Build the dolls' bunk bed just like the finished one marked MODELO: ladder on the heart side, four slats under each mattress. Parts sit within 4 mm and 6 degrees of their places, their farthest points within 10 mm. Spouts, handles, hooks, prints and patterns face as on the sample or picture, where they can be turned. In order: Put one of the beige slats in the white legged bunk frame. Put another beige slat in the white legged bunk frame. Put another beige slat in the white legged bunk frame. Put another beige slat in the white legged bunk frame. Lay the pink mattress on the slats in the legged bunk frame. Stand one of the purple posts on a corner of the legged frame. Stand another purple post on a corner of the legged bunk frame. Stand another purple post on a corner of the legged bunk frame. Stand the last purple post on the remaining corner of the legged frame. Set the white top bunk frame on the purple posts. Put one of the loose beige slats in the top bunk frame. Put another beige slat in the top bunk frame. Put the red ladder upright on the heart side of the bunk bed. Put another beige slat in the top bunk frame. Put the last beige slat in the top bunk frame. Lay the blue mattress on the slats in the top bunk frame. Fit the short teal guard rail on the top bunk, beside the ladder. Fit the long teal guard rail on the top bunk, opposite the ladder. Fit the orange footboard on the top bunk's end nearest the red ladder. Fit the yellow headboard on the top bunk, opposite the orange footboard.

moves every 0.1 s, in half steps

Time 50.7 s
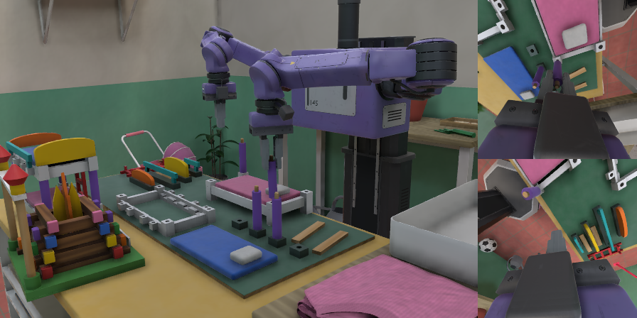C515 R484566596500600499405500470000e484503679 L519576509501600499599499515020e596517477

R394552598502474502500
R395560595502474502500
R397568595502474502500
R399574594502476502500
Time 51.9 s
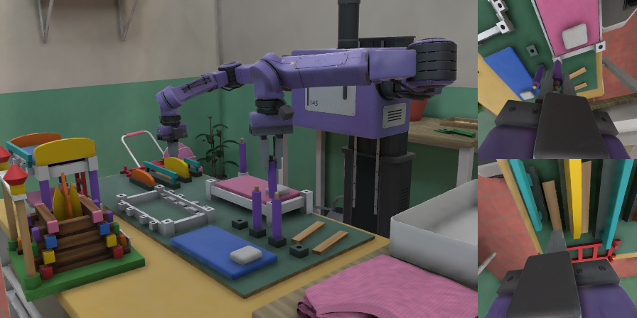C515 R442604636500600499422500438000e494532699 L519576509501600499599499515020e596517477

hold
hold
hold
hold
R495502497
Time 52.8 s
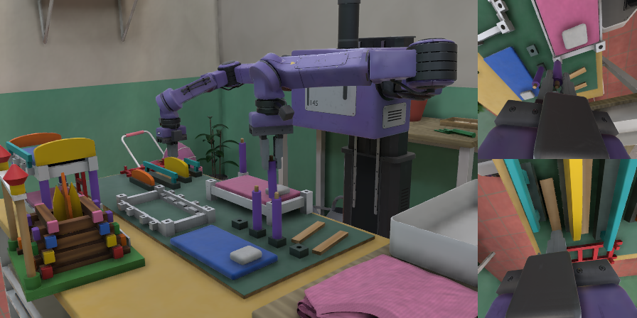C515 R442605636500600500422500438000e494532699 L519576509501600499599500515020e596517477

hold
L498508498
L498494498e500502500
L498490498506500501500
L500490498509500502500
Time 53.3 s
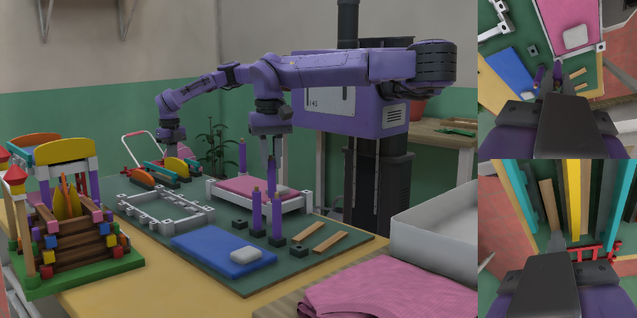C515 R441605636500600500422500438000e494532699 L518576509500600500599500515020e596517477

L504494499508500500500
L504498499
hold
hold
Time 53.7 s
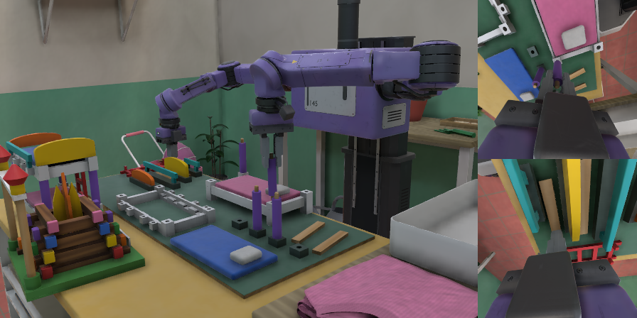C515 R441605636500600500422500438000e494532699 L519575509500600504599499515020e597518477

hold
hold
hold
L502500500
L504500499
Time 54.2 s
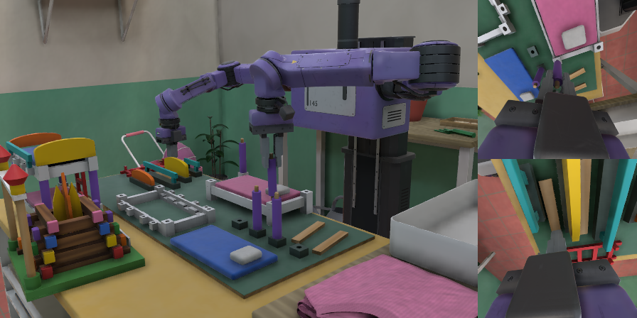C515 R441605636500600500422500438000e494532699 L519575509500600504599499515020e597518477

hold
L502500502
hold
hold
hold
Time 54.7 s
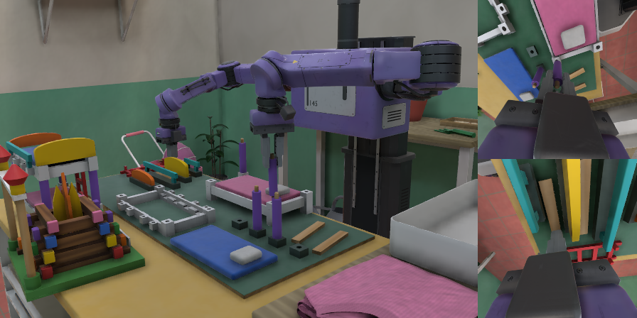C515 R441605636500600500422500438000e494532699 L519575509500600504599499515020e597518477

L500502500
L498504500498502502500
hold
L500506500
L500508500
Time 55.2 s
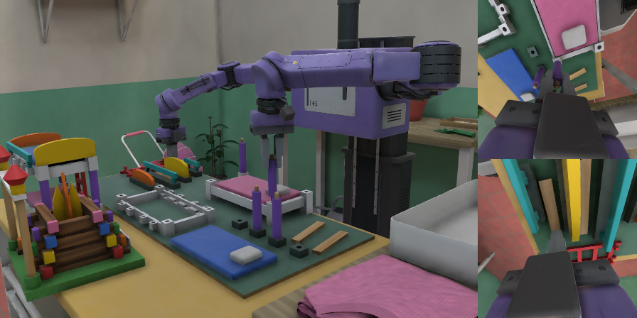C515 R441605636500600500422500438000e494532699 L519575509499600503599500514020e598518477

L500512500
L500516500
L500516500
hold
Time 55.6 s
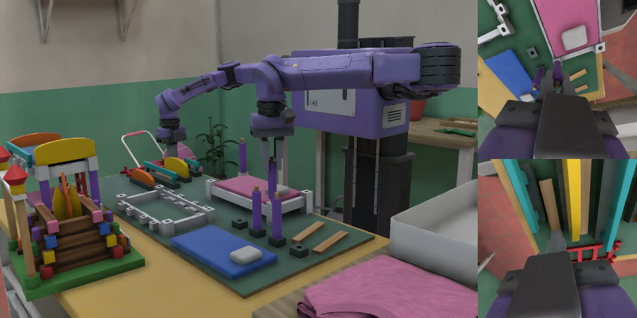C515 R442605636500600500422500438000e494532699 L519577509499600503599501514020e597519477

hold
hold
L500518500
L500524500
L500528500
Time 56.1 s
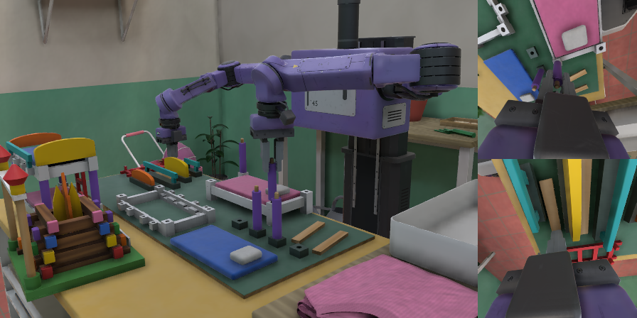C515 R442605636500600500422500438000e494532699 L519578509499600503599501514020e597519477

L502530498
L500536498
L500540498
L500538498
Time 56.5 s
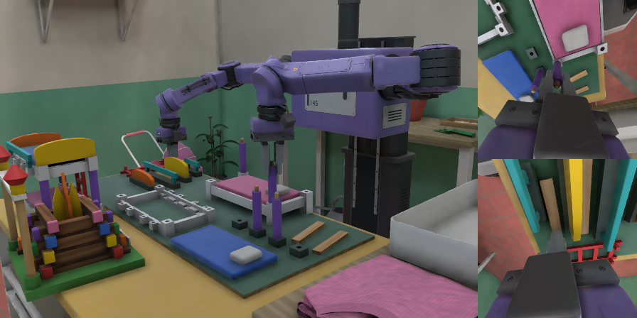C515 R442605636500600500422500438000e494532699 L519579509499600503599501514020e597520477

hold
hold
hold
hold
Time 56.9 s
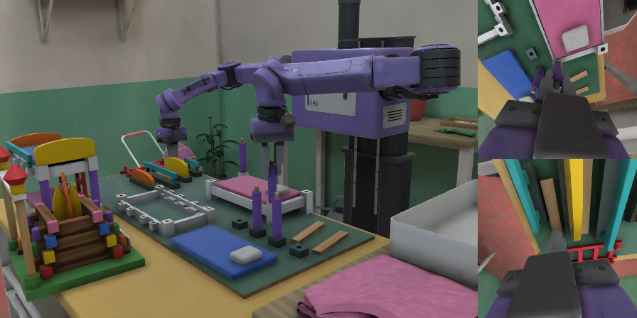C515 R442605636500600500422500438000e494532699 L519580509499600503599501514020e597520477

L502516498e502514498
L500504498
L500502498
L500500500502500500517
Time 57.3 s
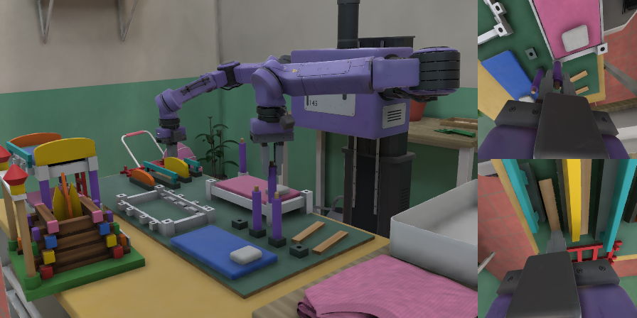C515 R441605636500600500422500438000e494532699 L519580509499600504599500514019e597521476

hold
hold
hold
L500496500
L500478500
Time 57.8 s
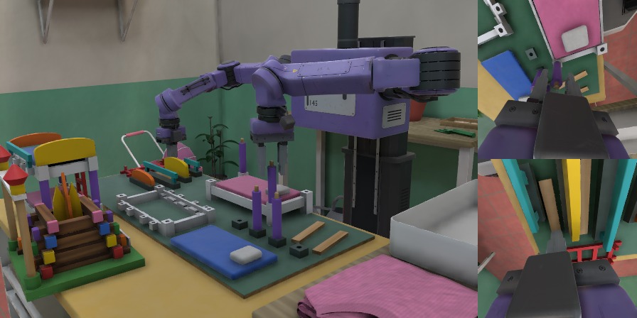C515 R441605636500600500422500438000e494532699 L519580509499600504599500514037e597520476

L502456500
L500424498
L497408495498494500500e502458508
L479422468498470498500
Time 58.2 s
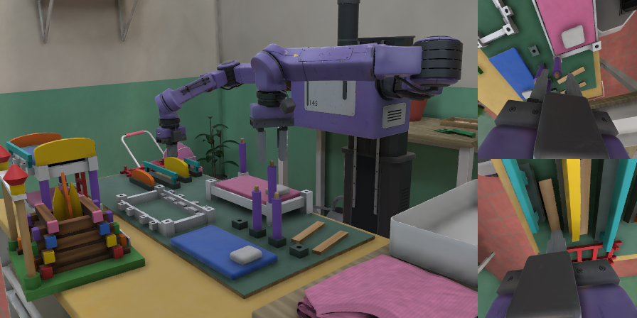C515 R441605636500600500422500438000e494532699 L519569509499600504599501515037e598515477

L461460439495442497503
L449518421495426497500
L449562423495428497500e467516507
L464582444498448498500e474532501
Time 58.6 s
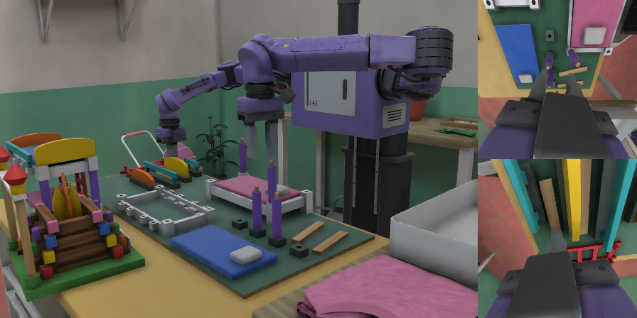C515 R441605636500600500422500438000e494532699 L511568498500600501587500550040e593512479

L481580467498470500500e483536497
L493554487498486500500
hold
hold
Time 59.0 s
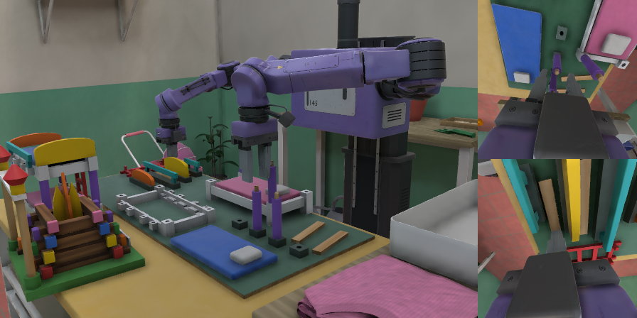C515 R441605636500600500422500438000e494532699 L509578494500600500579500561040e591516479

L500502500
hold
hold
hold
L500522500
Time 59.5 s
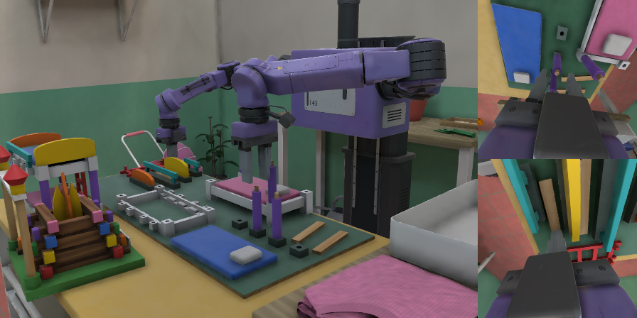C515 R441605636500600500422500438000e494532699 L509578494500600500579500561040e591517479

L502548498502500500500
L502570498
L502578498e493538497
L500566500e495536497
